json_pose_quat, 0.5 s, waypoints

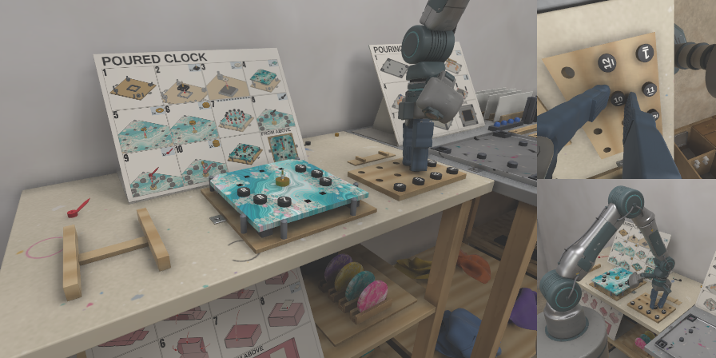R 420 -240 16, -13 17 -98, -60 77 21, 27. Base. Camera 253 497 280, 57 -72 -39, -79 -62 -2
{"arm": {"position": [0.420, -0.240, 0.016], "rotation": [0.033, 0.321, -0.941, -0.100], "gripper": 0.027}, "base": [0.000, 0.000, 0.000]}

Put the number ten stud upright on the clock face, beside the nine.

{"arm": {"position": [0.421, -0.240, 0.011], "gripper": 0.000}}
